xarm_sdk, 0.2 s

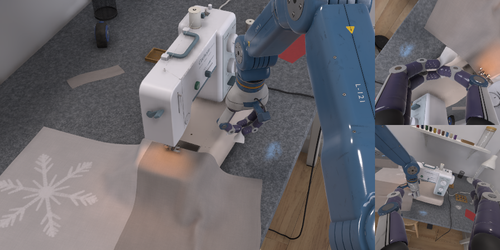R 552 -74 1184, 64 72 -29, 77 -57 28, 126, tips 0 -75 146, 12 74 147, -12 74 147. L 610 163 884, 11 7 -99, -1 100 6, 0, tips 0 8 130, 12 -3 131, -12 -2 131. Camera -181 548 1732, 69 -23 -69, -35 -94 -4
right.set_servo_cartesian([551.9, -74.4, 1184.3, 135.4, -66.3, 95.5])
right.set_gripper_position(850)
right.move_thumb(0.0, -74.9, 145.6)
right.move_index(11.5, 73.6, 146.7)
right.move_middle(-11.5, 73.6, 146.7)
left.set_servo_cartesian([609.5, 163.5, 884.4, 176.3, 6.1, -179.6])
left.set_gripper_position(0)
left.move_thumb(0.0, 8.4, 129.9)
left.move_index(11.5, -3.4, 130.6)
left.move_middle(-11.5, -2.3, 131.4)

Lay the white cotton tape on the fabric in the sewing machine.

right.set_servo_cartesian([552.4, -74.2, 1183.9, 135.3, -66.3, 95.5])
left.set_servo_cartesian([606.8, 200.8, 888.3, 175.2, 7.3, -170.2])
left.move_thumb(0.0, 5.2, 128.2)
left.move_index(11.5, -1.8, 130.0)
left.move_middle(-11.5, 1.0, 129.7)
